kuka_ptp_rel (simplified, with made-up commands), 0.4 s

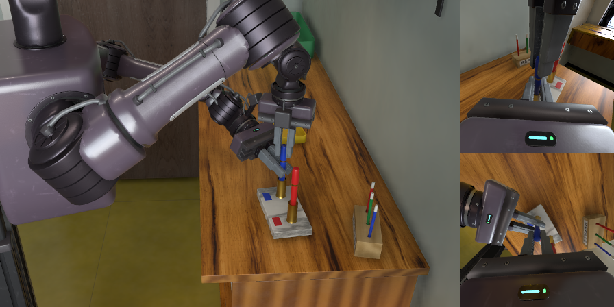R joints 122 2 -121 84 -63 35 119, 506 14 141, 0 0 -100, 79 -61 0, 13. L joints 41 54 -59 110 -27 6 56, 507 13 91, 33 -87 -36, -93 -36 1, 11. Torso joints 653. Base. Camera 56 -864 740, 30 80 -53, 94 -34 1

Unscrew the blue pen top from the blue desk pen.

R: PTP_REL {A1 5.91, A2 -3.36, A3 -8.22, A4 2.22, A5 11.61, A6 5.68, A7 -41.45}
R: GRIP(0.5)
L: GRIP(0.2)
